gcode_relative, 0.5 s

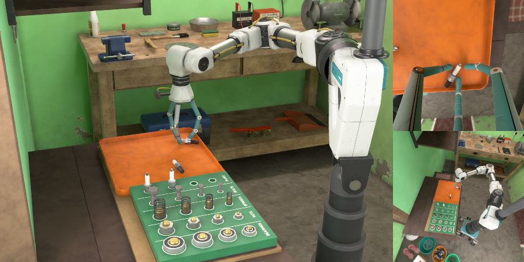R 499 -346 32, 0 0 -100, -25 -97 0, 35, tips 0 -24 200, 21 12 199, -21 12 199. Base. Camera 401 1334 825, 3 -91 -41, -100 -3 -1

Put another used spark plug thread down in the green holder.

G91 G1 X-0.4 Y0.0 Z-0.5 A0.0 B0.0 C0.0 S15.3
M100 (thumb) 0.0 8.6 0.0
M100 (index) -7.9 -4.4 0.1
M100 (middle) 7.6 -4.5 0.0
